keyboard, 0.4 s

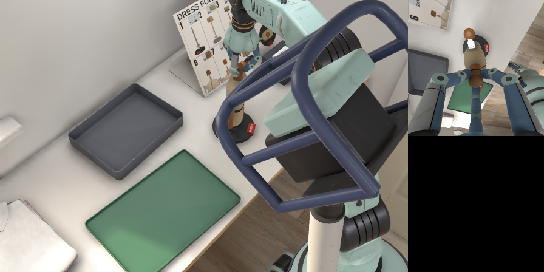R 112 951 1001, 0 100 0, 59 0 -81, 20, tips 0 -18 146, 15 9 146, -16 9 147. Base. Camera 1218, 1 78 62, 100 -1 0

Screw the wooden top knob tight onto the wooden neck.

> z20 thumb 0 -12 1 index 13 7 2 middle -13 8 2
